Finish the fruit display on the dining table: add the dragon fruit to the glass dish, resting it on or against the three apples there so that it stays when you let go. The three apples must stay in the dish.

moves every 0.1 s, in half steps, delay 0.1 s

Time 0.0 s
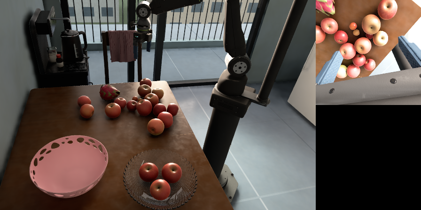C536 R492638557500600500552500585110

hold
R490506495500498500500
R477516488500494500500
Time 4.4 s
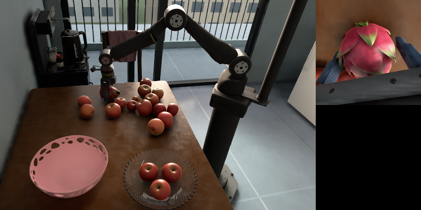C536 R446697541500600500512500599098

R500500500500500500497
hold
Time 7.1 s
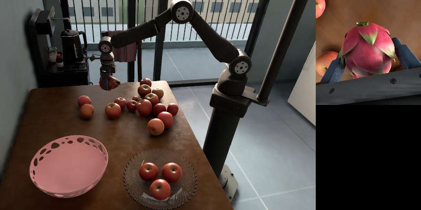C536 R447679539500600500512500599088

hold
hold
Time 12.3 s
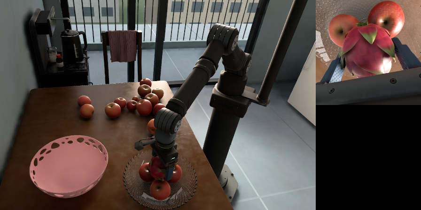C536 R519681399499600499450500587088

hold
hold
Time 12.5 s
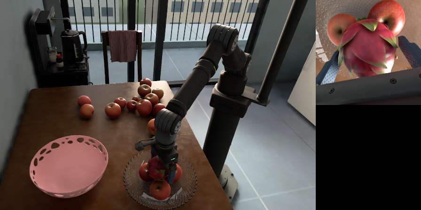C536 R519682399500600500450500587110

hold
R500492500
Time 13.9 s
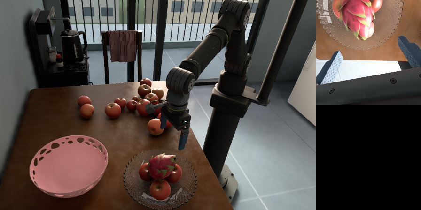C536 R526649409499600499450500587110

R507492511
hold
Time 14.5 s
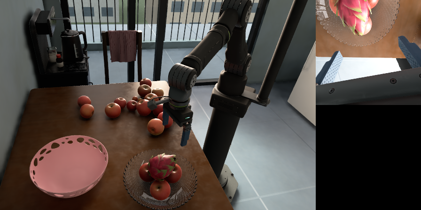C536 R528647411500600500450500587110

hold
hold
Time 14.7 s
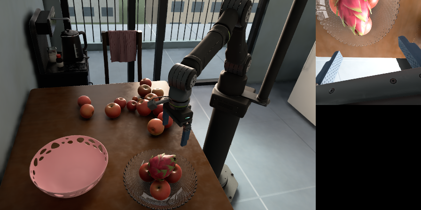C536 R528647411500600500450500587110

hold
hold
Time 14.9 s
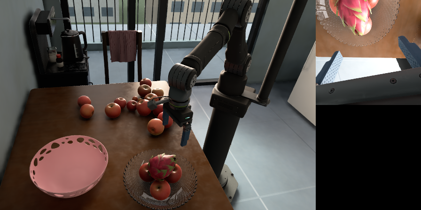C536 R528647411500600500450500587110

done
